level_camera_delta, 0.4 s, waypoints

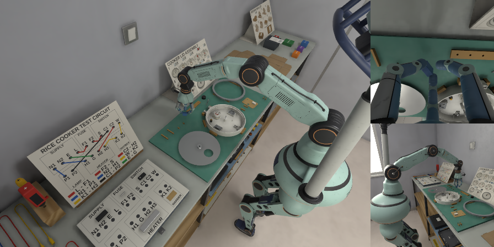R 31 896 914, 0 100 0, 91 0 42, 23, tips 0 -21 146, 14 8 144, -18 13 146. Base. Camera 967, 3 74 67, 100 -4 0

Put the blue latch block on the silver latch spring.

R638478467500449500485t500504499i500500500m504494498 B500500500
